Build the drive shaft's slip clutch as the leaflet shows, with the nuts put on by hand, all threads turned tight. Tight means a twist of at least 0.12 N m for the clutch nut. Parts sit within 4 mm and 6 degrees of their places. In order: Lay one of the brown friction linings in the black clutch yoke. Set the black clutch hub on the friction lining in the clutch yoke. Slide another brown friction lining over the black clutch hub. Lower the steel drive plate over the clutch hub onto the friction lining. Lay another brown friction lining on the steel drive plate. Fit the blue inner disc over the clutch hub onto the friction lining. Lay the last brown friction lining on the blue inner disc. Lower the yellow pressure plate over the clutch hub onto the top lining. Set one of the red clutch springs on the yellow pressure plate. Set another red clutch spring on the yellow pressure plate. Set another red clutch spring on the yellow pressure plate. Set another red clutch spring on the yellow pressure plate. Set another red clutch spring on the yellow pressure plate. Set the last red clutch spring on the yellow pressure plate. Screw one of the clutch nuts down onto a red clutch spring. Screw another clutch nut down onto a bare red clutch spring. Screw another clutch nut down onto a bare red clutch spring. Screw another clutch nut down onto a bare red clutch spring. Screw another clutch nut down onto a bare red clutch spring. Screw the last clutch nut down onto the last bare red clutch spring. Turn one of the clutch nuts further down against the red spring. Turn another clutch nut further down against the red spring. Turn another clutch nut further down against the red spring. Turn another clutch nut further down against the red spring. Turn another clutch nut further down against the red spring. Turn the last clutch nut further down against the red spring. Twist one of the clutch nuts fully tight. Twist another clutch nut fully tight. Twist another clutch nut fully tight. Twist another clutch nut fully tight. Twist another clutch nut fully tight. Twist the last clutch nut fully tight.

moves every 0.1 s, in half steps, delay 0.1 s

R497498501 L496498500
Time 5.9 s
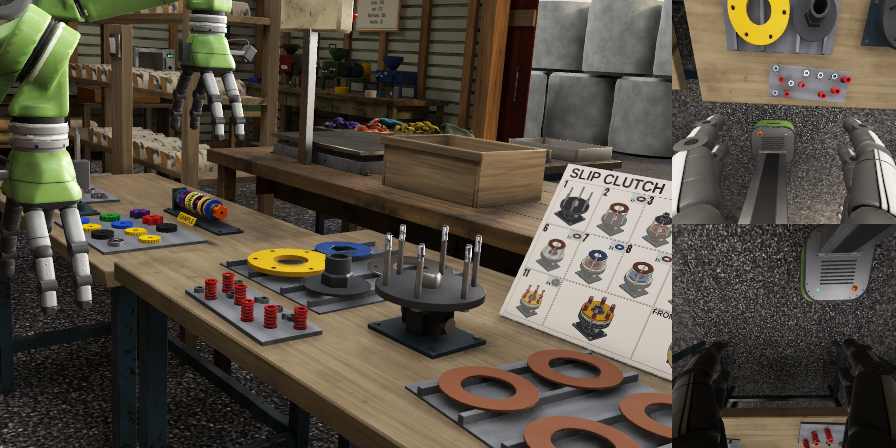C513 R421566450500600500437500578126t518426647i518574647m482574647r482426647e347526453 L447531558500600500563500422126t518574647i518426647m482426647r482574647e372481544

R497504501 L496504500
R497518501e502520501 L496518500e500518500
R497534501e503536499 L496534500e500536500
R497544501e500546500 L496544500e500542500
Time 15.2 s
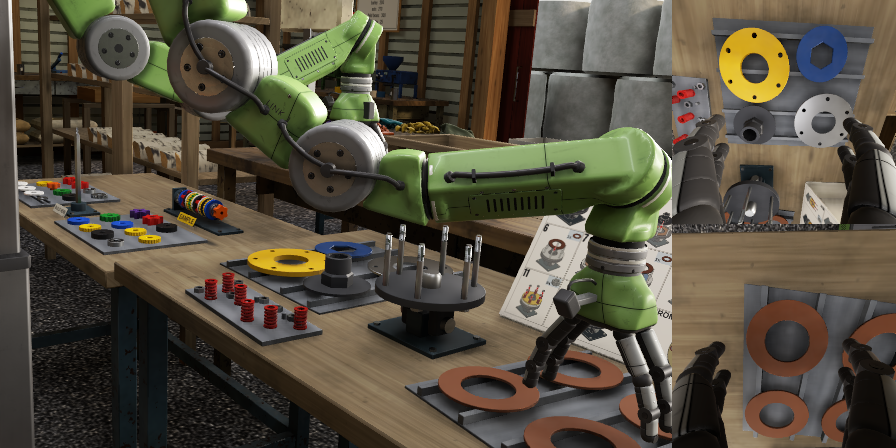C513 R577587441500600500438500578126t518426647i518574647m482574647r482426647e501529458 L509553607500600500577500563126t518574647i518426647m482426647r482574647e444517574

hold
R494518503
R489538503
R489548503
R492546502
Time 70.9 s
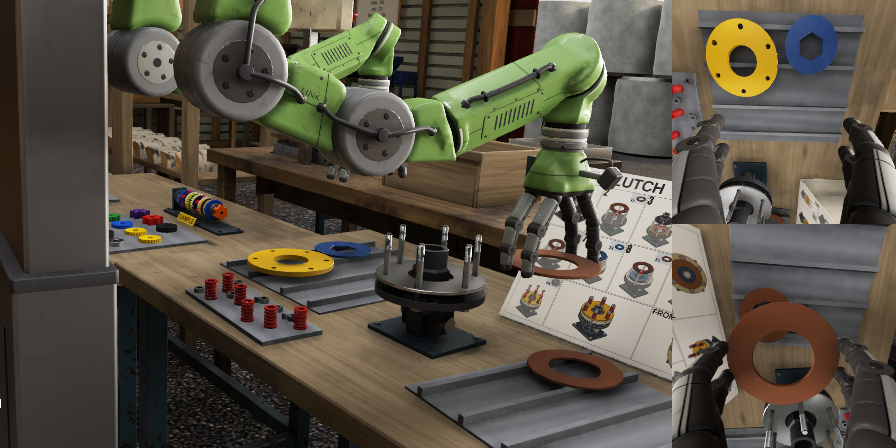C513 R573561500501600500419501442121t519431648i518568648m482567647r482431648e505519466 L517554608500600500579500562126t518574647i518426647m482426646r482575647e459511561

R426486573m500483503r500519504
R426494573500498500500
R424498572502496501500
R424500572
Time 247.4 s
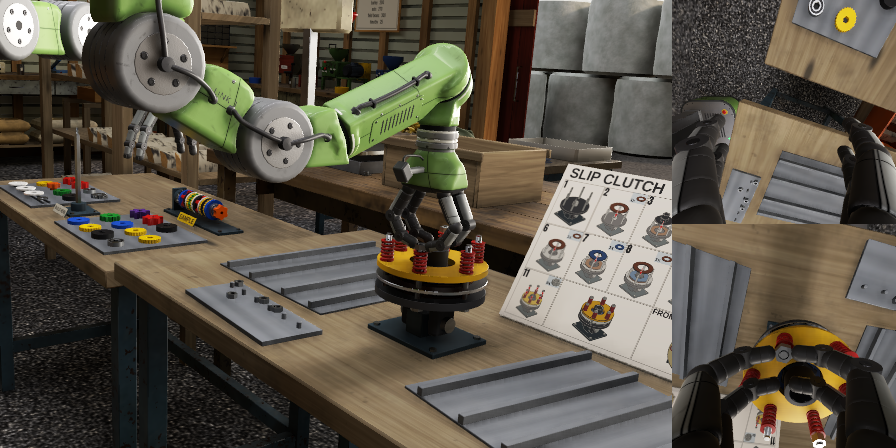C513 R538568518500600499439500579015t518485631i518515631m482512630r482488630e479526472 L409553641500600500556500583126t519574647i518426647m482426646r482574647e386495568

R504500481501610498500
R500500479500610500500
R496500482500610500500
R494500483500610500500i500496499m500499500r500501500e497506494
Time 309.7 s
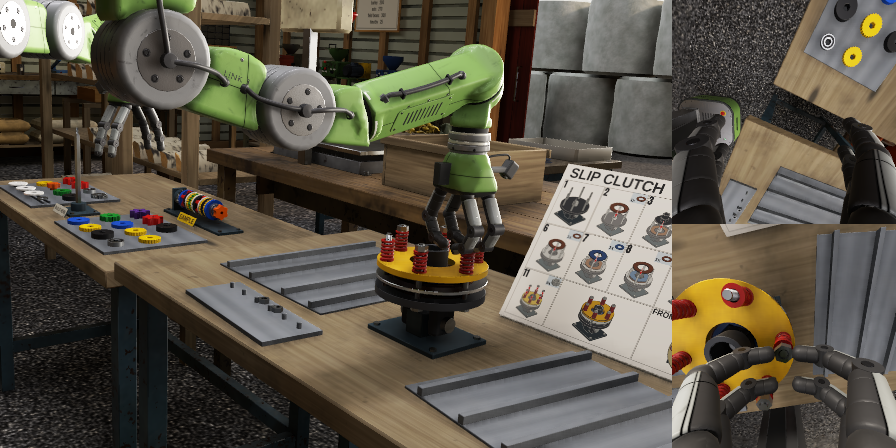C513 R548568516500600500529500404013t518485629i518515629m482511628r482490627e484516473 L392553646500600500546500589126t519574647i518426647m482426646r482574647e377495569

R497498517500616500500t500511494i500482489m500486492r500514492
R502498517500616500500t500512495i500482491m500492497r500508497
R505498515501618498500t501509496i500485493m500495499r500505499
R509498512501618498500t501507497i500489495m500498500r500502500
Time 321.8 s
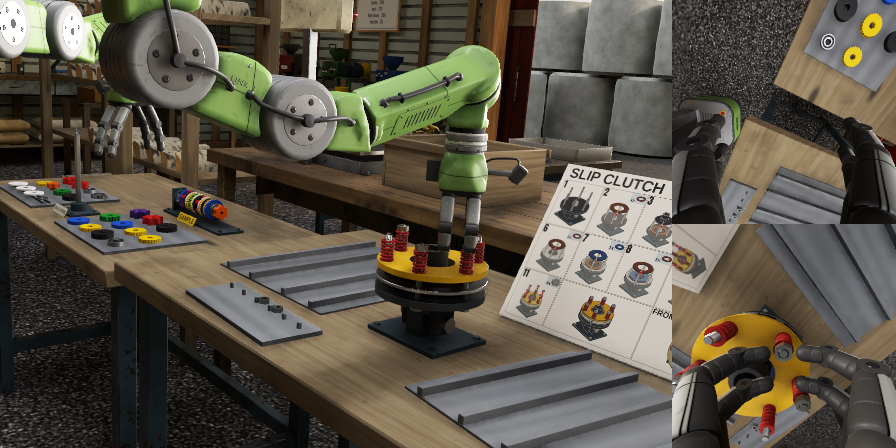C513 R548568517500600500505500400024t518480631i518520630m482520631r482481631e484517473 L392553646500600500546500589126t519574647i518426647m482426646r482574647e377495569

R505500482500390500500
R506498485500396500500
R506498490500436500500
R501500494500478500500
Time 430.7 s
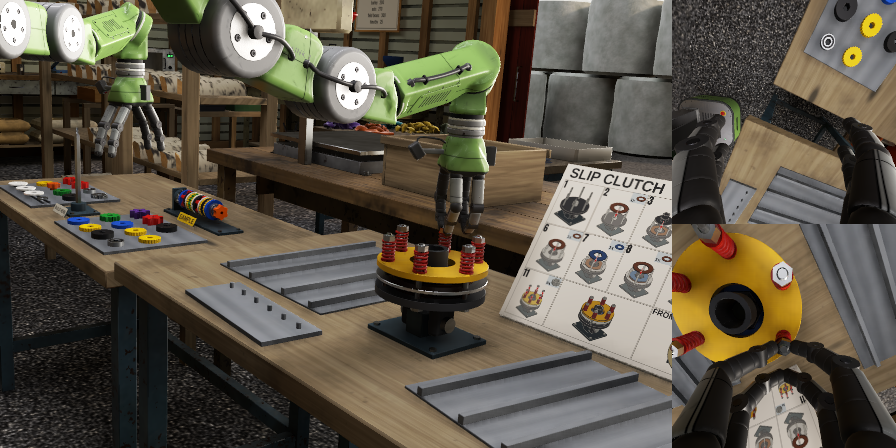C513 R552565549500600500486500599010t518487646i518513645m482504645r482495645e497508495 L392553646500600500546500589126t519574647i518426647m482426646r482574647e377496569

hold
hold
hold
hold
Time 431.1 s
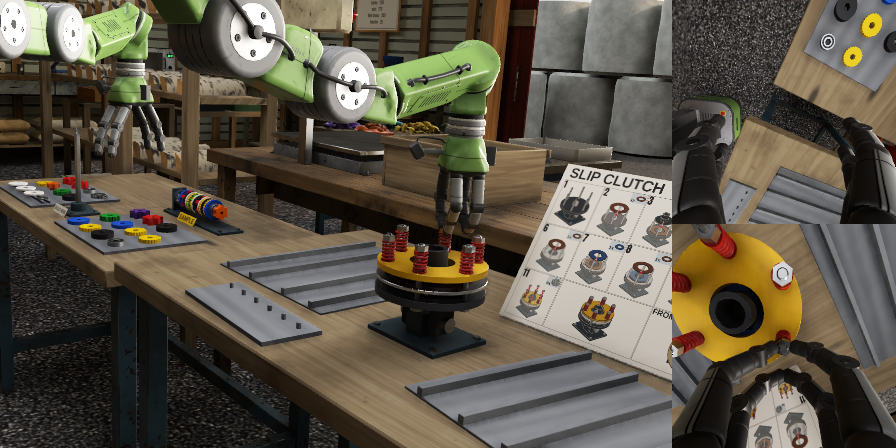C513 R552565549500600500485500599010t518487646i518513645m482504645r482495645e497508495 L392553646500600500546500589126t519574647i518426647m482426646r482574647e377496569

Rt500517492i500476488m500477486r500523487
R498496499500498500500t499500500i500499500m500499500r500501500
R498496499500496500500t500499500i500501500m500501500r500499500
R498496499500496500500t500499500i500501500m500501500r500499500
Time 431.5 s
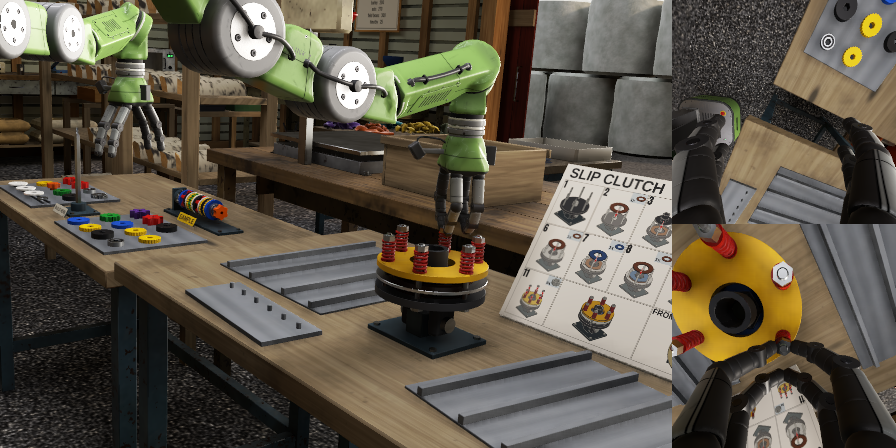C513 R552565549500600500484500599014t518485647i518515646m482506646r482493646e497508495 L392553646500600500546500589126t519574647i518426647m482426646r482574647e377496569

R498496499500494500500t500499499i500502499m500501499r500499499
R497496498500492500500t500499499m500502499r500498499
R497492498t500495499i500506500m500510500r500490500
R498486496500496500500t500494500i500505501m500512501r500490501
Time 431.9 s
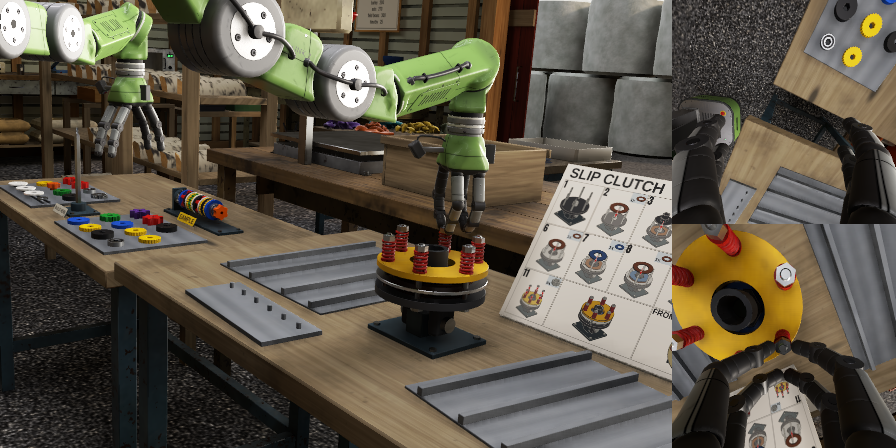C513 R552564549500600500480500598019t518482646i518517645m482509645r482490645e497507495 L392553646500600500546500589126t519574647i518426647m482426646r482574647e377496569

R497470494500488500500t500496501i500503501m500511501r500491501
R494460487500474500500t500500501i500500501
R489470480500448500500
R485488471500424500500t500502500
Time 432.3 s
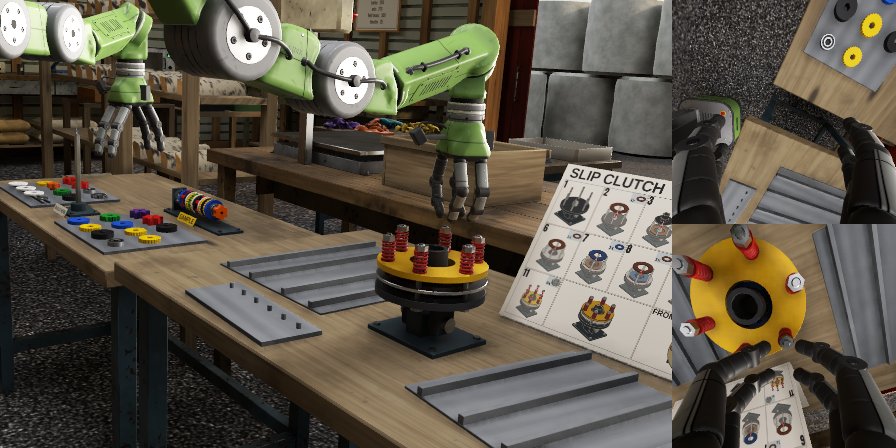C513 R551558548500600500459500591025t518479647i518520647m482519646r482481646e495507494 L392553646500600500546500589126t519574647i518426647m482426646r482574647e377496569

R482498467499414502500
R482498467499410502500
R481498469500410500500
R481500469500412500500
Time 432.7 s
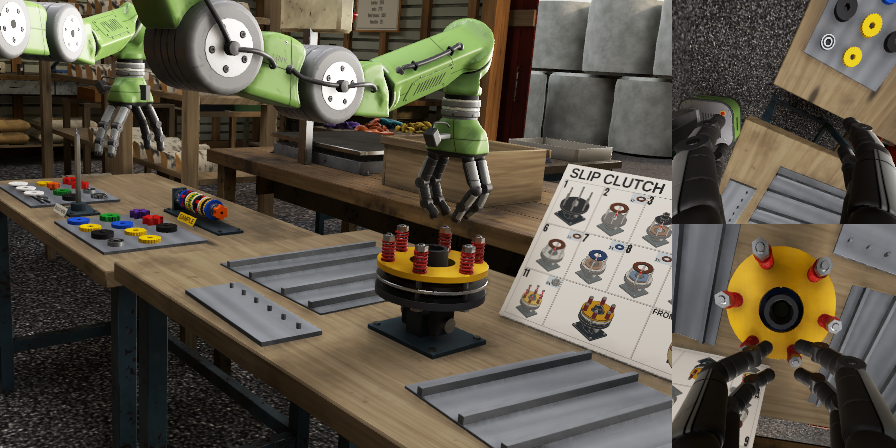C513 R547557541500600500412500547023t518480647i518520647m482519646r482481646e491509489 L392553646500600500546500589126t519574647i518426647m482426646r482574647e377496569

R482500467500412500500
R482498467500412500500
R482498467500412500500
R482500467499410502500
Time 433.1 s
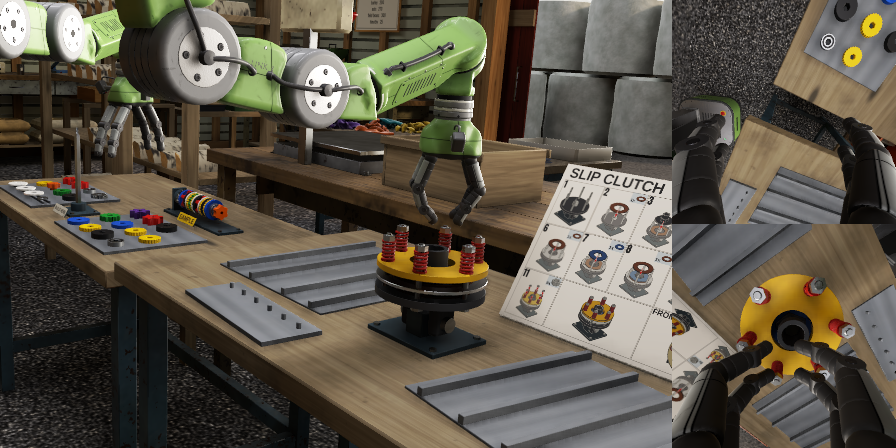C513 R544557534500600501402500483023t518480647i518520647m482519646r482481646e487509483 L392553646500600500546500589126t519574647i518426647m482426646r482574647e377496569

R483500470499410502500
R483498470500412500500
R484498468500412500500
R482500467500412500500
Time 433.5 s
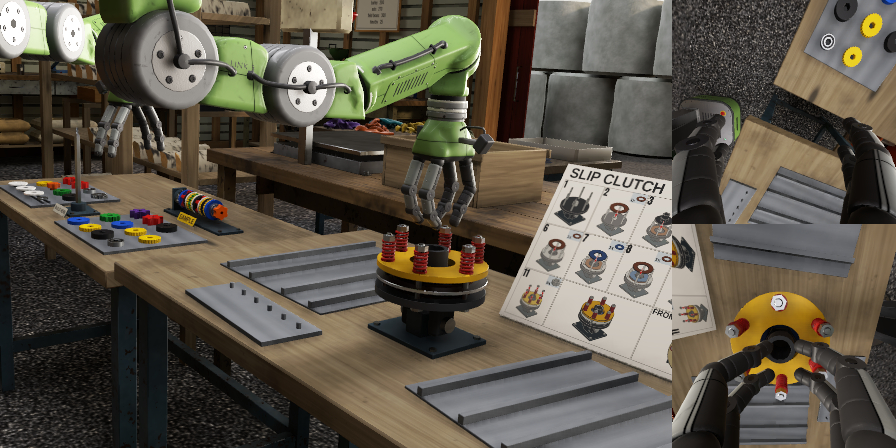C513 R540557528499600500434500425023t518480647i518520647m482519646r482481646e482508478 L392553646500600500546500589126t519574647i518426647m482426646r482574647e377496569

R482500467500412500500
R481498469500412500500
R481498469500412500500
R483500470500412500500
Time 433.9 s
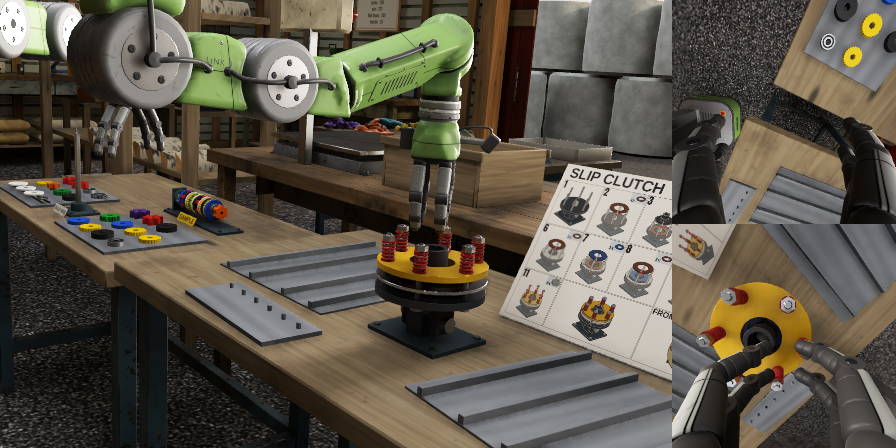C513 R536557521500600500494500400023t518480647i518520647m482519646r482481646e477507472 L392553646500600500546500589126t519574647i518426647m482426646r482574647e377496569

R484500468500412500500e483498481
R484500468500410500500e482508483
R482500467500412500500e484514484
R483506470499416502500e484514484
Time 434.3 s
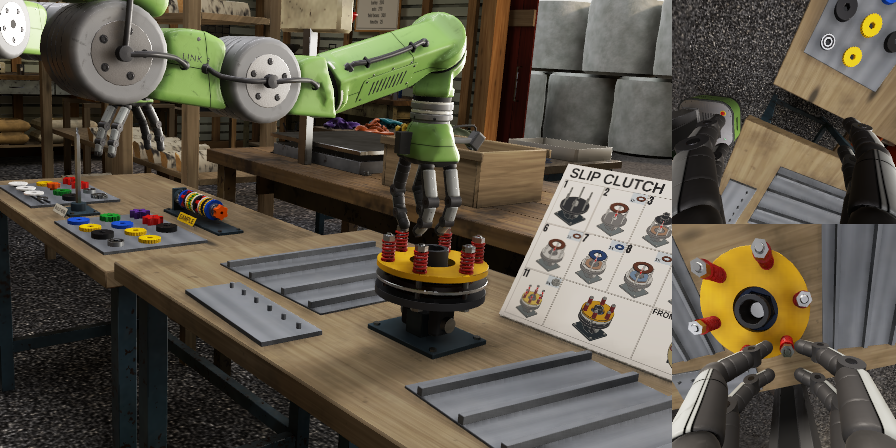C513 R533557514500600501557501418023t518480647i518520647m482519646r482481646e472508467 L392553646500600500546500589126t519574647i518426647m482426646r482574647e377496569

R488526477499440502500
R494542487500468500500
R499532495
hold
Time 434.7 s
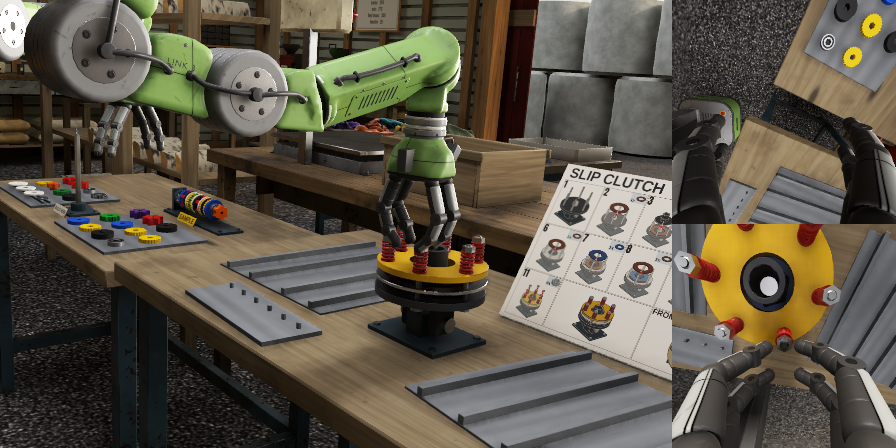C513 R531564511499600500578501438023t518480647i518520647m482519646r482481646e470512465 L392553646500600500546500589126t519574647i518426647m482426646r482574647e377497569

R499500497500500500500
hold
hold
hold
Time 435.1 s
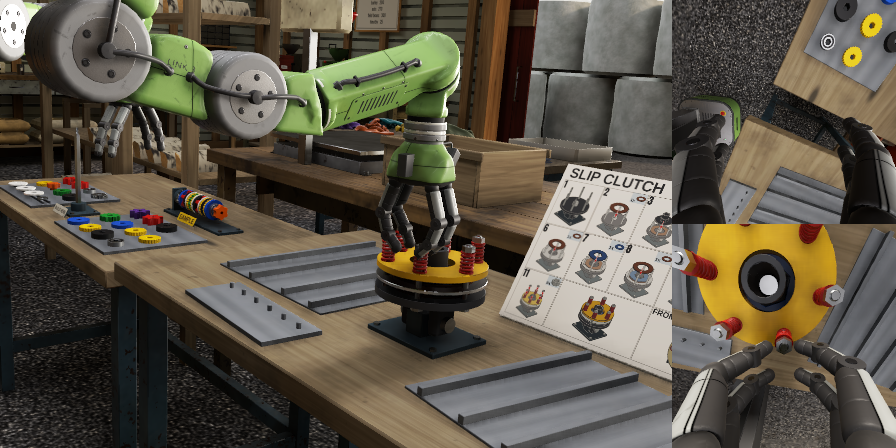C513 R531564511499600500578500438023t518480647i518520647m482519646r482481646e470512465 L392553646500600500546500589126t519574647i518426647m482426646r482574647e377497569

hold
R500498500
Rt500505500i500495500m500495500r500504500
R501500498500502500500
R499502497t500505500i500495500r500504500
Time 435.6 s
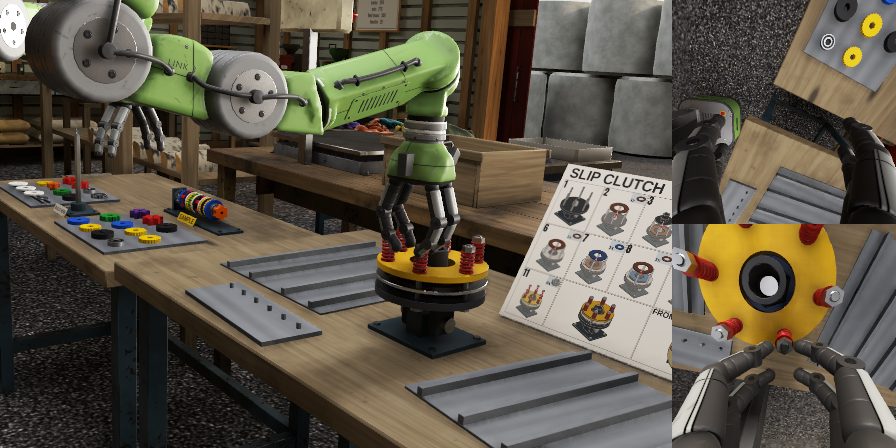C513 R532564512499600500578500438017t518484647i518517647m482517647r482483646e470512465 L392553646500600500546500589126t519574647i518426647m482426646r482574647e377497569

R499502497501502498500t500505500i500495500m500495500r500504500
Rt501500500i500499500m500495500r500504500
Rm500495500r500504500
Ri500500499m500495500r500504500
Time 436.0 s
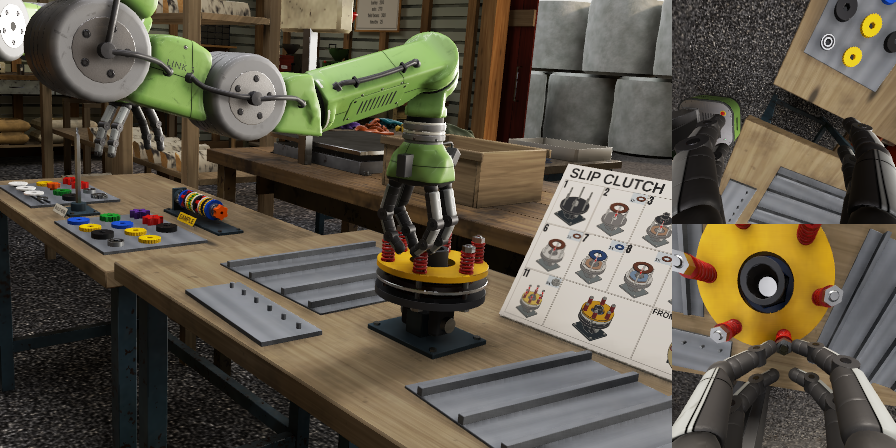C513 R531564512500600500578500437015t519485647i518516647m482511647r482487646e470512465 L392553646500600500546500589126t519574647i518426647m482426646r482574647e377497569

Rm500495500r500504500
R500500500500506500500m500495500r500504500
R497498501500516500500m500495500r500504500
R495498504500544500500r500504500
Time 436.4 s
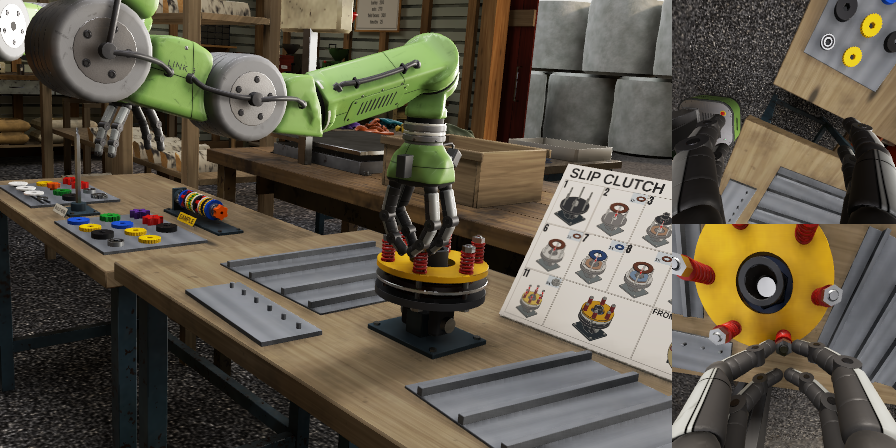C513 R531564512500600500574500433016t519484647i518516647m482506647r482491647e470512465 L392553646500600500546500589126t519574647i518426647m482426646r482574647e377497569

R491498508500584500500t499502499i500498499m500498499r500501499
R491500511500610500500t499514494i500481492m500481489r500518490
R494500515500616500500t500526487i500464480m500466476r500533478
R498498515500618500500t500533480i500456469m500458465r500542467
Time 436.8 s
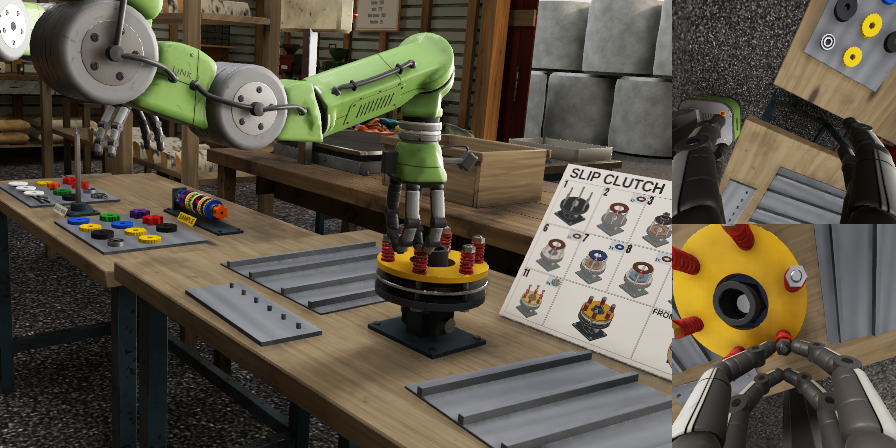C513 R530565515500600500510500401012t518486646i518514646m482504646r482494645e471516467 L392553646500600500546500589126t519574647i518426647m482426646r482574647e377497569

R503498515500620500500
R507498516501618498500i500457470
R509498512501618498500
R513498510501618498500
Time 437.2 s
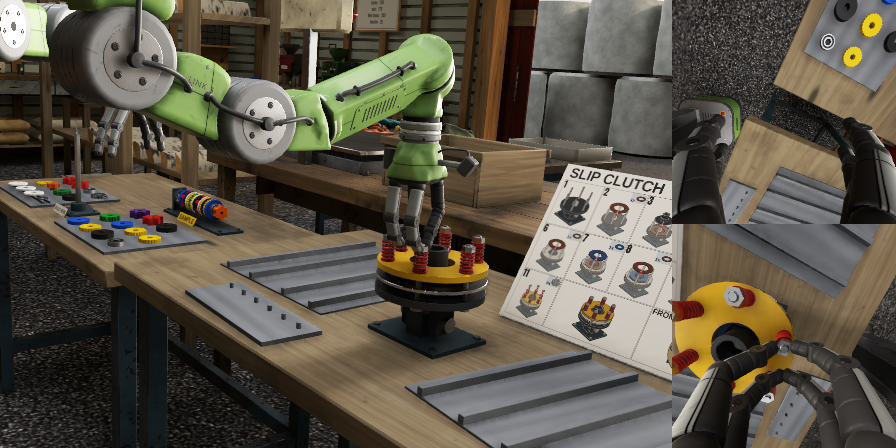C513 R531565518500600500429500429010t518487645i518514646m482503645r482494645e473520470 L392553646500600500546500589126t519574647i518426647m482426646r482574647e377497569

R515498506500620500500
R516498504500620500500
R516498500501620498500
R516496496501618498500
